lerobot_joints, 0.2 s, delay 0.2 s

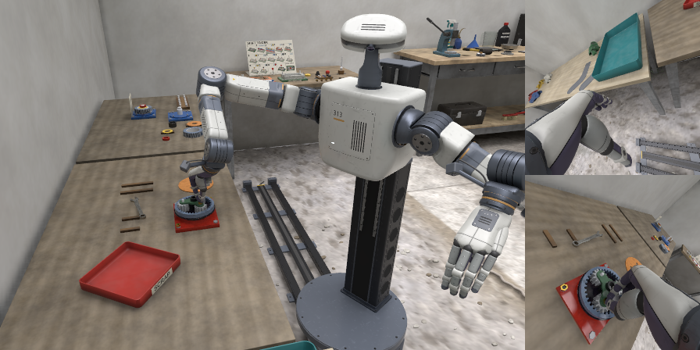R joints 108 41 -122 106 -98 101 -24, 501 -296 84, 1 0 -100, -8 -100 0, 0, tips 15 41 123, 17 53 124, 7 45 63, -10 43 56, -22 42 51. L joints -16 65 46 122 72 -90 12, 407 473 188, 0 0 -100, -100 0 0, 96, tips 15 12 123, 21 -106 124, 4 -106 125, -13 -107 122, -28 -104 102. Torso joints 609. Base. Camera 1121 652 705, -62 -65 -44, -72 69 -1
{"right_j1.pos": 107.6, "right_j2.pos": 41.1, "right_j3.pos": -122.3, "right_j4.pos": 106.0, "right_j5.pos": -97.8, "right_j6.pos": 100.8, "right_j7.pos": -24.0, "right_grip.pos": 0, "right_thumb_x.pos": 15.3, "right_thumb_y.pos": 41.3, "right_thumb_z.pos": 122.8, "right_index_x.pos": 16.7, "right_index_y.pos": 53.0, "right_index_z.pos": 123.8, "right_middle_x.pos": 6.7, "right_middle_y.pos": 45.0, "right_middle_z.pos": 63.1, "right_ring_x.pos": -10.4, "right_ring_y.pos": 42.7, "right_ring_z.pos": 56.0, "right_little_x.pos": -21.9, "right_little_y.pos": 41.6, "right_little_z.pos": 51.1, "left_j1.pos": -16.1, "left_j2.pos": 64.7, "left_j3.pos": 45.9, "left_j4.pos": 121.9, "left_j5.pos": 72.3, "left_j6.pos": -89.6, "left_j7.pos": 12.5, "left_grip.pos": 100, "left_thumb_x.pos": 15.0, "left_thumb_y.pos": 12.0, "left_thumb_z.pos": 123.1, "left_index_x.pos": 21.1, "left_index_y.pos": -105.6, "left_index_z.pos": 124.2, "left_middle_x.pos": 4.0, "left_middle_y.pos": -106.2, "left_middle_z.pos": 125.3, "left_ring_x.pos": -12.6, "left_ring_y.pos": -106.9, "left_ring_z.pos": 121.5, "left_little_x.pos": -28.1, "left_little_y.pos": -104.4, "left_little_z.pos": 102.2, "t1.pos": 609.1, "forward.pos": 0.0, "left.pos": 0.0, "turn_left.pos": 0.0}

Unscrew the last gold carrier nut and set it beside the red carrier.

{"right_j1.pos": 111.3, "right_j2.pos": 56.0, "right_j3.pos": -126.3, "right_j4.pos": 123.1, "right_j5.pos": -126.2, "right_j6.pos": 80.3, "right_j7.pos": -66.5, "right_grip.pos": 0, "right_thumb_x.pos": 16.4, "right_thumb_y.pos": 46.1, "right_thumb_z.pos": 121.0, "right_index_x.pos": 17.5, "right_index_y.pos": 47.6, "right_index_z.pos": 122.2, "right_middle_x.pos": 6.6, "right_middle_y.pos": 44.9, "right_middle_z.pos": 62.9, "right_ring_x.pos": -10.1, "right_ring_y.pos": 42.4, "right_ring_z.pos": 56.0, "right_little_x.pos": -21.4, "right_little_y.pos": 41.4, "right_little_z.pos": 51.3, "left_j1.pos": -16.1, "left_j2.pos": 65.0, "left_j3.pos": 45.5, "left_j4.pos": 121.7, "left_j5.pos": 72.2, "left_j6.pos": -89.4, "left_j7.pos": 12.7, "left_grip.pos": 100, "left_thumb_x.pos": 15.0, "left_thumb_y.pos": 11.9, "left_thumb_z.pos": 123.1, "left_index_x.pos": 21.1, "left_index_y.pos": -105.6, "left_index_z.pos": 124.2, "left_middle_x.pos": 4.0, "left_middle_y.pos": -106.2, "left_middle_z.pos": 125.3, "left_ring_x.pos": -12.6, "left_ring_y.pos": -106.9, "left_ring_z.pos": 121.5, "left_little_x.pos": -28.2, "left_little_y.pos": -104.4, "left_little_z.pos": 102.2, "t1.pos": 609.2, "forward.pos": 0.1, "left.pos": 0.1, "turn_left.pos": 0.0}
